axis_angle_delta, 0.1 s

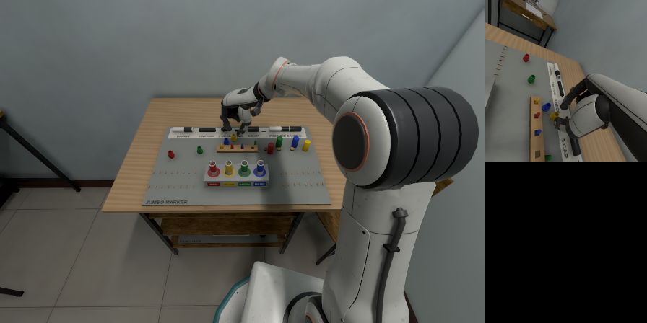R 600 360 886, 3 7 -100, 31 95 7, 5, tips 29 44 177, 30 90 178, 8 51 102, -13 47 96, -27 48 88. Camera 15 177 1435, 61 16 -78, 26 -97 0

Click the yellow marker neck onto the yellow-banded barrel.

position: -0.2 0.3 -0.7; rotation: 0.91 0.41 0.00 0.5; gripper: 0.5; thumb: 0.0 0.0 0.0; index: -0.1 0.0 0.0; middle: 0.0 0.0 0.0; ring: 0.0 0.0 -0.1; little: 0.1 0.1 0.0
